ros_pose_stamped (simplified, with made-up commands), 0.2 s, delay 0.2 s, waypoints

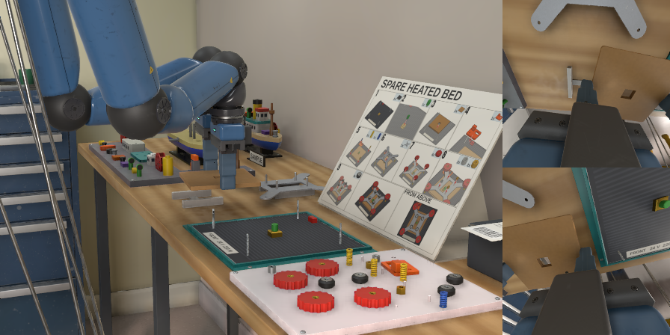R 422 109 64, 0 -1 -100, -13 -99 1, 0. L 442 270 65, 0 1 -100, -13 -99 -1, 0. Base. Camera -97 -1289 405, 37 91 -20, 93 -38 0
right_pose: {position: {x: 0.4223, y: 0.1086, z: 0.0635}, orientation: {x: 0.998, y: -0.065, z: -0.002, w: 0.003}}
right_gripper: {position: 0.0000}
left_pose: {position: {x: 0.4424, y: 0.2700, z: 0.0650}, orientation: {x: -0.998, y: 0.064, z: -0.001, w: 0.007}}
left_gripper: {position: 0.0000}
base: {forward: 0.0000, left: 0.0000, turn_left: 0.000}

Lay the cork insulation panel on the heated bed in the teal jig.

right_pose: {position: {x: 0.4363, y: -0.0159, z: 0.0635}, orientation: {x: 0.999, y: -0.034, z: -0.001, w: 0.004}}
right_gripper: {position: 0.0003}
left_pose: {position: {x: 0.4526, y: 0.1363, z: 0.0650}, orientation: {x: -0.999, y: 0.033, z: -0.002, w: 0.003}}
left_gripper: {position: 0.0001}
base: {forward: 0.0000, left: 0.0001, turn_left: 0.000}
